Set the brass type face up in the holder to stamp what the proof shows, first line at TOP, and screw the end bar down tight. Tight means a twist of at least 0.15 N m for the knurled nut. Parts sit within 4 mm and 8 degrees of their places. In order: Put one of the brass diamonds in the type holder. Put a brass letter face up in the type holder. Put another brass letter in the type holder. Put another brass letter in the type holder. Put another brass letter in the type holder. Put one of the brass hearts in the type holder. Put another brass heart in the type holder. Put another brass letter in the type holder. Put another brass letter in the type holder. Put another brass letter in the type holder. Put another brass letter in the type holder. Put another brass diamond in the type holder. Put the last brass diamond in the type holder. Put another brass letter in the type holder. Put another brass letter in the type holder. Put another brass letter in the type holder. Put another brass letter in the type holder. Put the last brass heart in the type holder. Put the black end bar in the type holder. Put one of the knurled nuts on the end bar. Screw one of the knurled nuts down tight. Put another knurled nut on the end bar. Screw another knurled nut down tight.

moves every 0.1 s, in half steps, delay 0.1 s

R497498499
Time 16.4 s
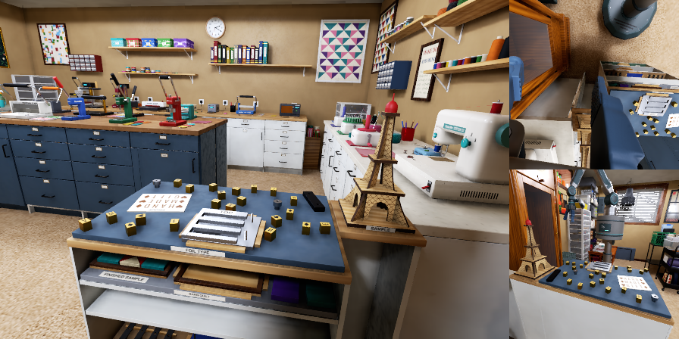C518 R563504313499600500407499538090e523359282

E505509
E519532
E539565
E559598
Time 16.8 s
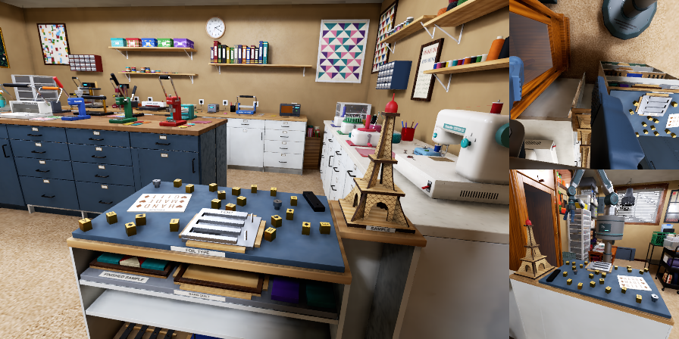C518 R563504313499600500407499538090e523359282

E574624
E582637
E581637
E572621
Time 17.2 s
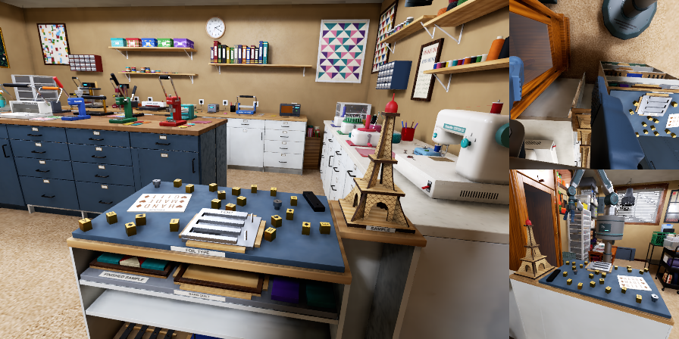C518 R563504313499600500407499538090e523359282

E555593
E534557
hold
hold
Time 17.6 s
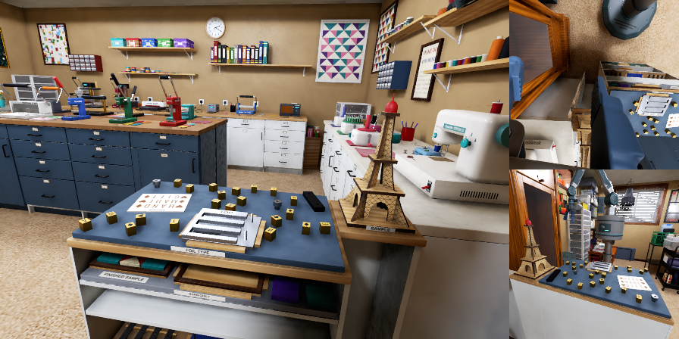C518 R563504313499600500407499538090e523359282

hold
hold
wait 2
R498496516500518500460
R498494538500538500460
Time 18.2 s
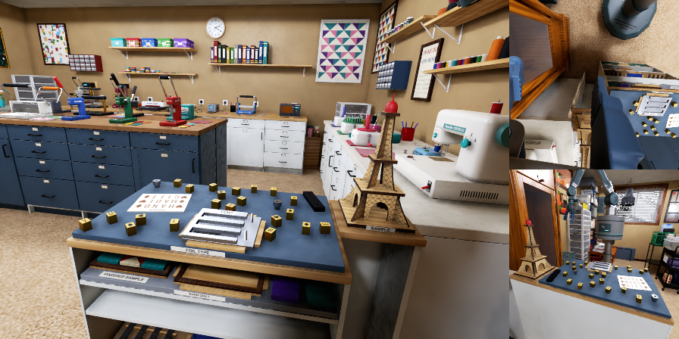C518 R563504313499600500407499538090e523359282

R500492562502560499460
R501492578502576499460
R501492584502584499480
R501492585501586499500
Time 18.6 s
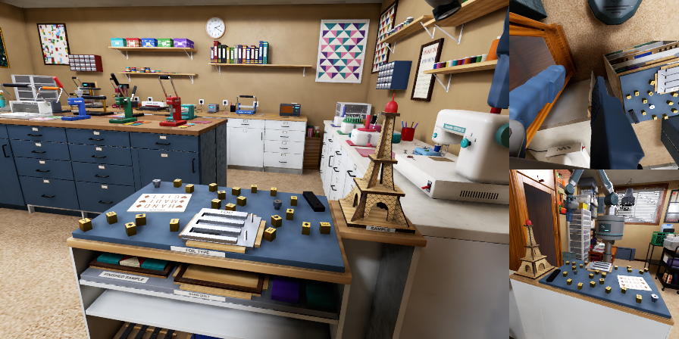C518 R564503325499600500430500572034e522361287

R502490584503588500500
R500490582502584501500
R501492573502574501500
R500494559502560498500
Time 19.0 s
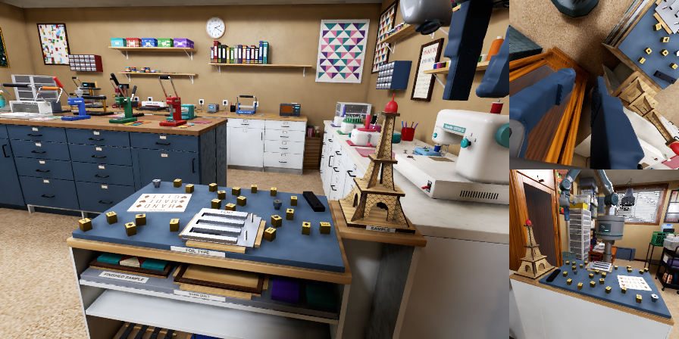C518 R565502343500600500486500599029e521366296

R500494540502542498500
R498494524502528500500
R498496511
hold
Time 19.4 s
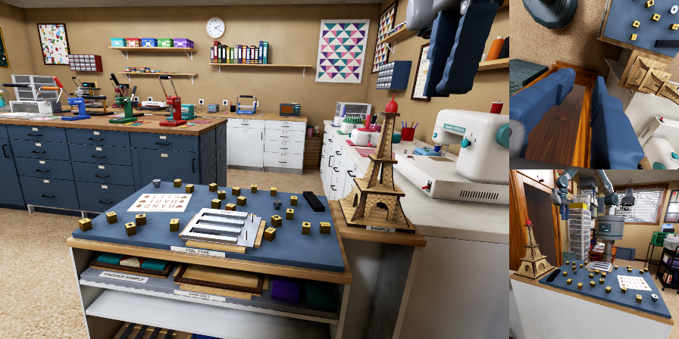C518 R565501353500600500521500598029e521369301

R496498499500500500500
hold
hold
hold
hold
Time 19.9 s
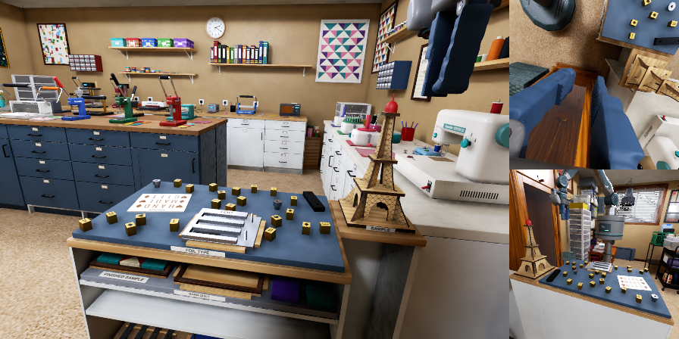C518 R565501354500600500522500597029e521370301

R497496497
R495494495
hold
R496496499
hold
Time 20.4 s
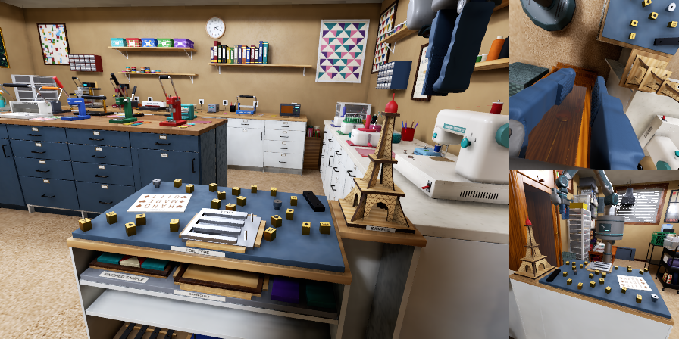C518 R565501353500600500522500597029e521369300

hold
B501502500
B506510500
B513523500
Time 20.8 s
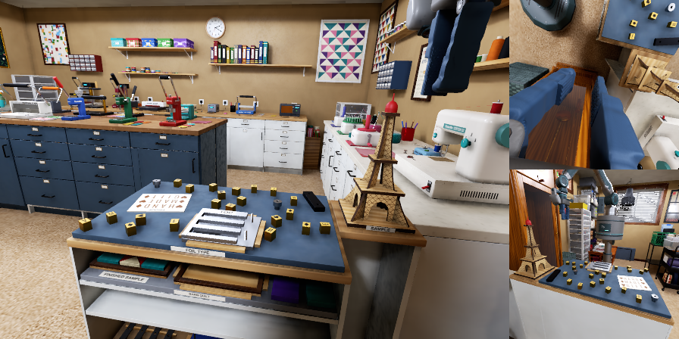C518 R565501354500600500522500598029e520369301

B520535500
B525544500
B529550500
B530552499
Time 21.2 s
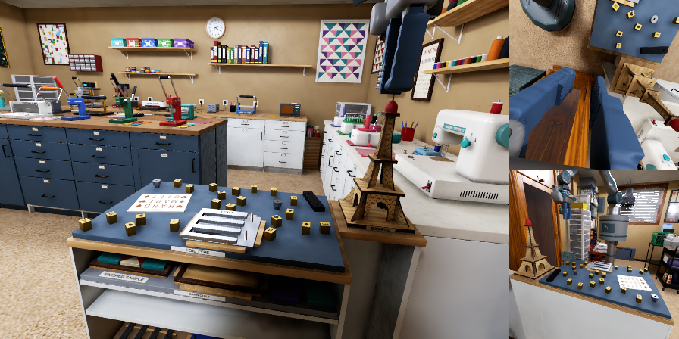C518 R553501369500600500522500598029e511369313

B530551499
B527547500
B523540500
B517530500
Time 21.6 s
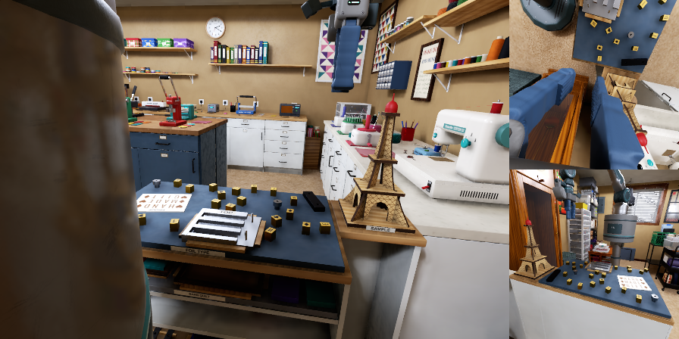C518 R538501388500600500522500597029e496369333

B510518500
hold
hold
hold
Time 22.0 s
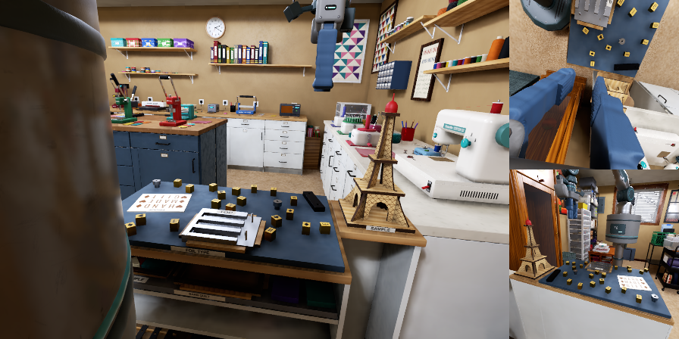C518 R533501393500600500522500597029e489369340

hold
hold
hold
hold
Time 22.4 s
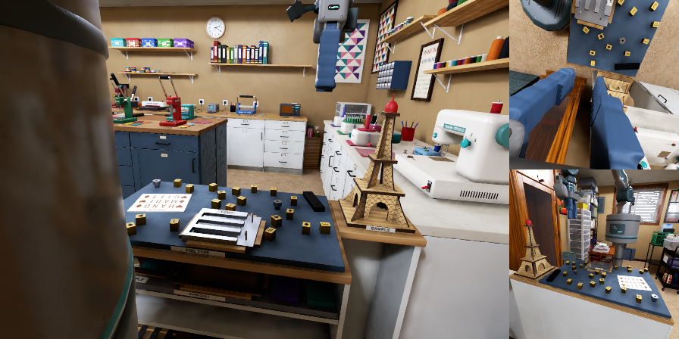C518 R534501393500600500522500597029e490369340

hold
R498498499
R498504499e501512504
R496512499e501520504
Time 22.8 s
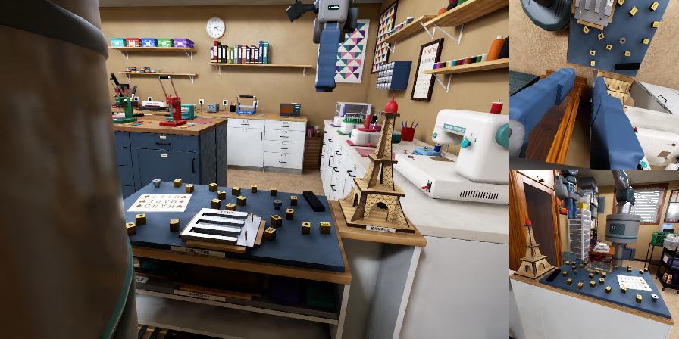C518 R534501393500600500522500597029e490369340

R496522499e501530504
R498530499e501536504
R498538499e503544505
R498544499e504548507
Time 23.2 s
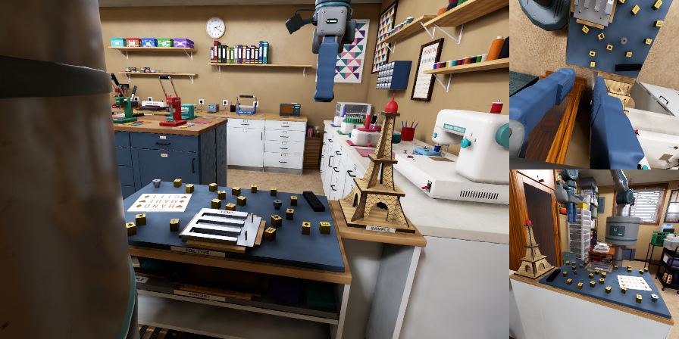C518 R534507393500600500522500597029e490374340

R496546499e504550507
R496544499e503548505
R498538499e503546503
R498536499e501546504
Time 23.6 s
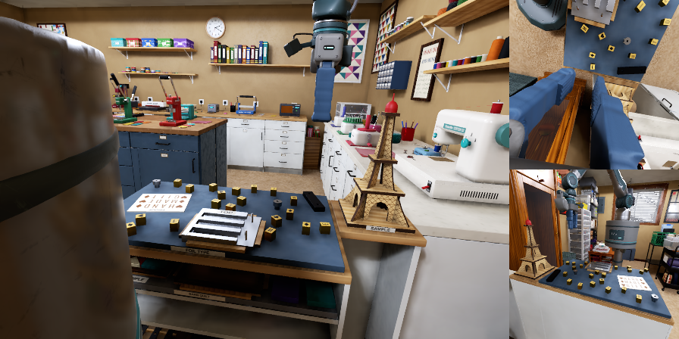C518 R534518393500600500522500597029e490384341

R498538499e501546504
R498540499e503546503
R498538499e503546503
R498538499e501546504
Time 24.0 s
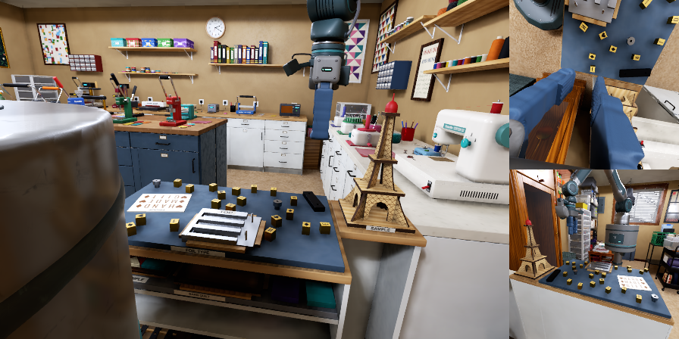C518 R534527393500600500522500597029e490393341

R498538499e501546504
R496536499e501544504
R496536499e501544504
R498538499e501546504
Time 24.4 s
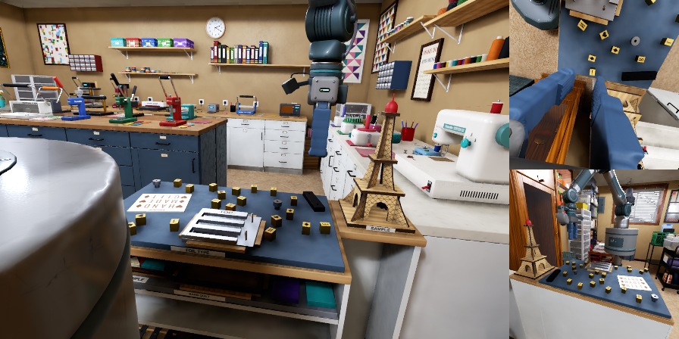C518 R534535393500600500522500597029e490402341

R498538499e503546503
R498536499e501544504
R498538499e501544504
R498538499e501546504
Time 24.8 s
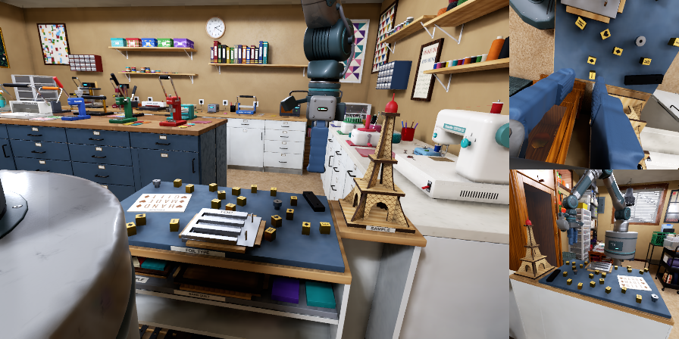C518 R534544393500600500522500597029e490410341

R498540499e503548503
R498540499e501546504
R498538499e501546504
R498538499e501546504
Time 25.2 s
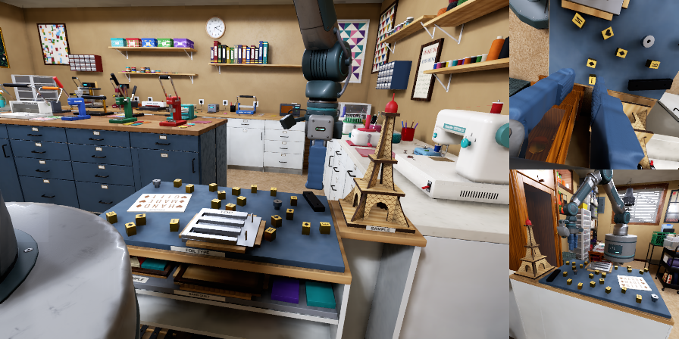C518 R534553393500600500522500597029e490420341

R498538499e501546504
R498540499e501546504
R498540499e501546504
R498538499e501546504
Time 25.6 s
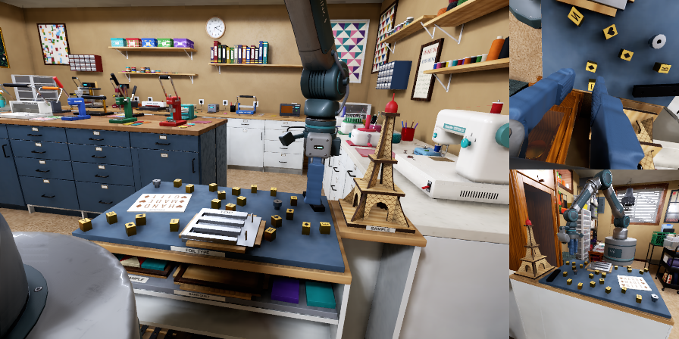C518 R534562393500600500522500597029e490429341

R498532499e500542502
R498524500e498538499
R496516499e498528500
R496508499
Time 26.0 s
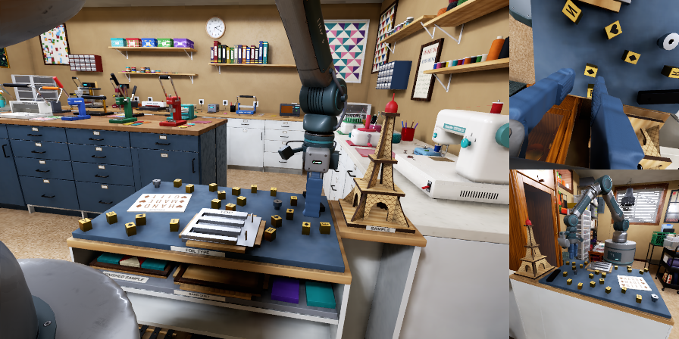C518 R534569393500600500522500597029e490437340

hold
hold
hold
hold
R500514502
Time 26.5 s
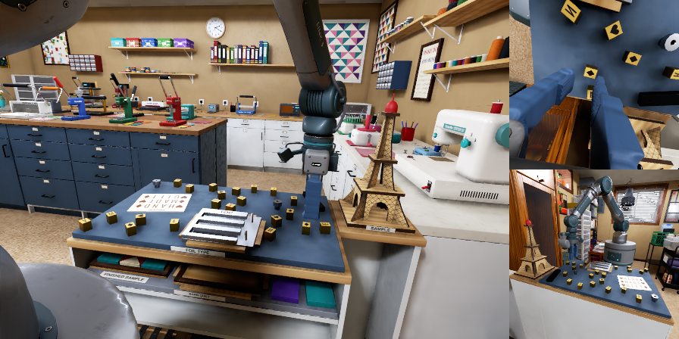C518 R534570393500600500522500597029e490438340

R503528505
R503526505
R500514502
R498520499
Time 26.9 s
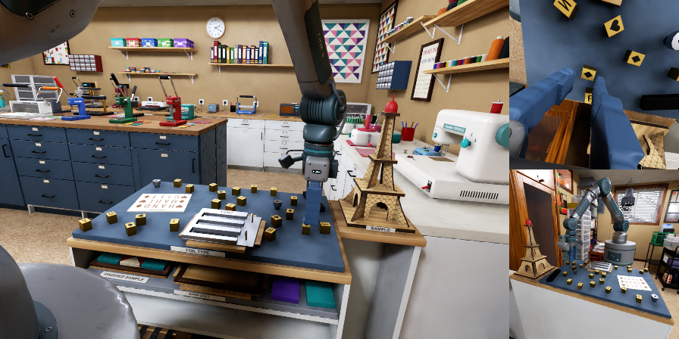C518 R535574394500600500522500597029e491441343

R498532499500500498496
R497526497
R497512495
hold
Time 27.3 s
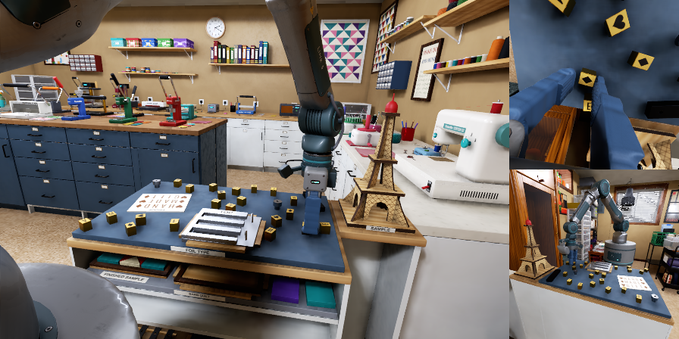C518 R535580394500600499522501597025e493444345

hold
hold
R498498499500500500494
hold
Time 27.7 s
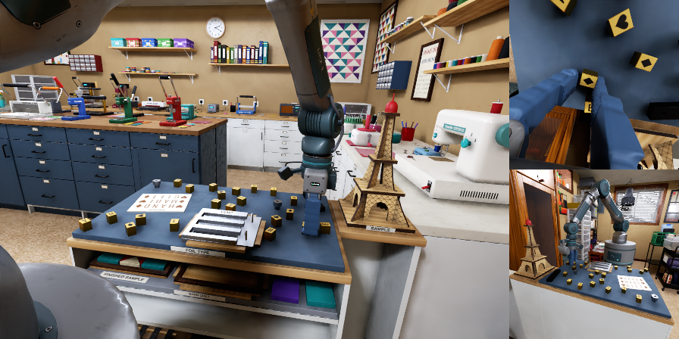C518 R535580393500600500522500597025e493444344

hold
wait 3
R498488499
R498478499
R498462499
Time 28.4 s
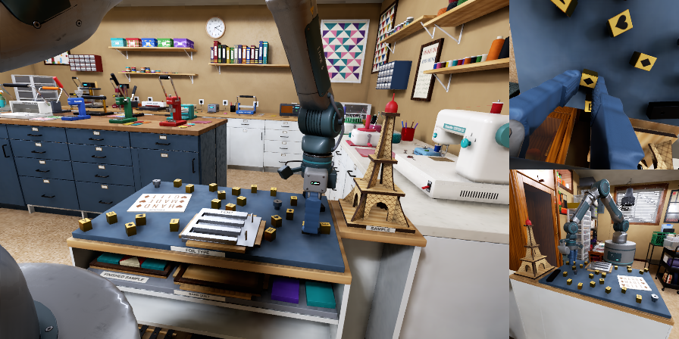C518 R535579393500600500522500597021e493444344

R493450497
R474446496500498500500
R449454493498498500500
R420464491496498501500
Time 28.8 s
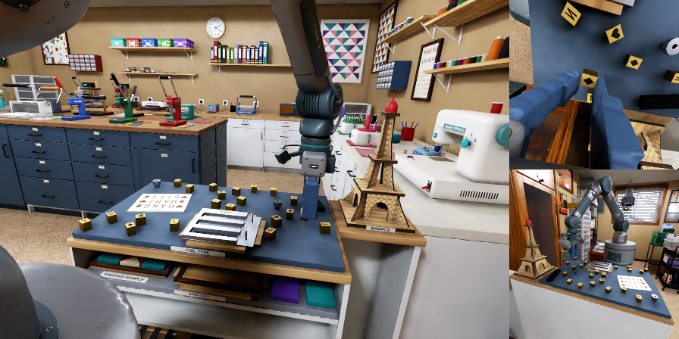C518 R531570393500600500522500598021e489438341

R397474488494498501500
R386486486494498501500
R386494485497498503500
R386498485495496503500
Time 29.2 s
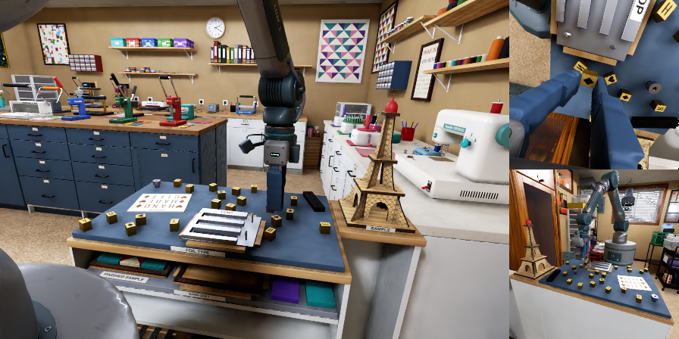C518 R510565390500600496520504598021e478430339

R387498484495496503500
R385502486494498503500
R389504484494498503500
R404506487
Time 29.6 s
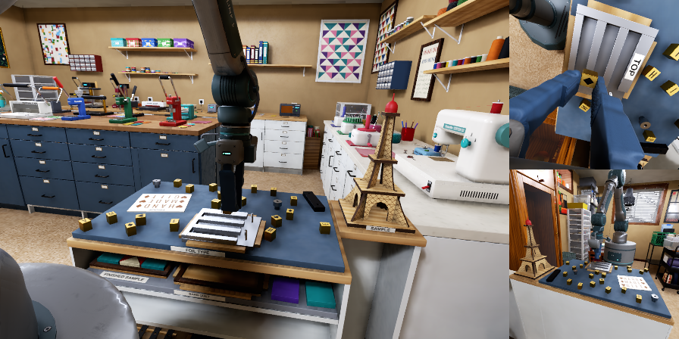C518 R486566387499600492518508598021e466425339

R423508490496498503500
R446510491
R464512494
R483506497
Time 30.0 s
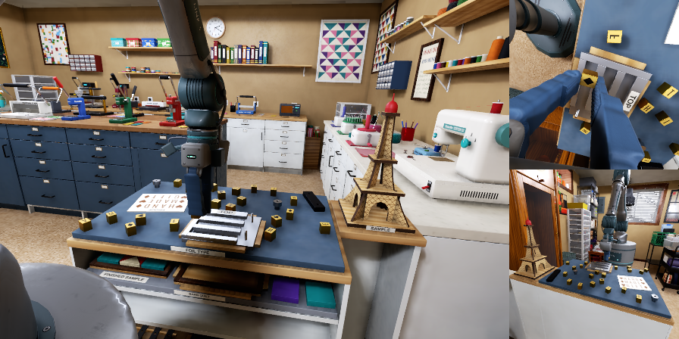C518 R471568385499599490517510598021e458424340

hold
hold
R500498498
R500500498
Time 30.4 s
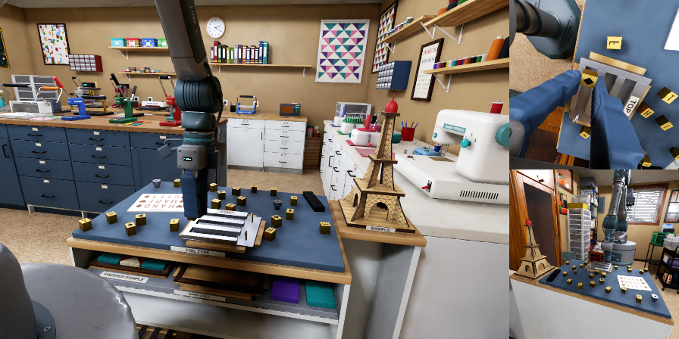C518 R470569385498599490517510598021e457425341

R502508498500498500500
R503516495
R501522496
R500522498
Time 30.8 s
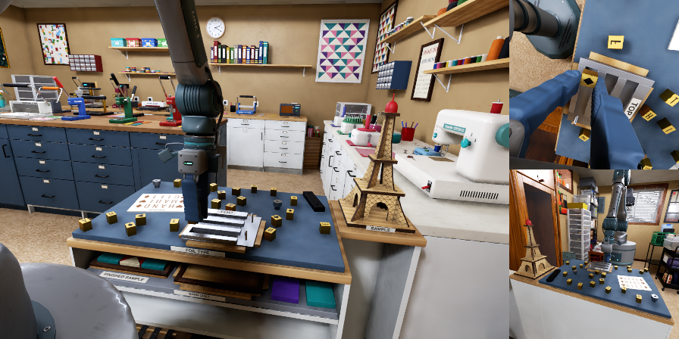C518 R470572385498599490516510598021e458426342

R500518500
R500512498
R500506498
R498502500504500499500
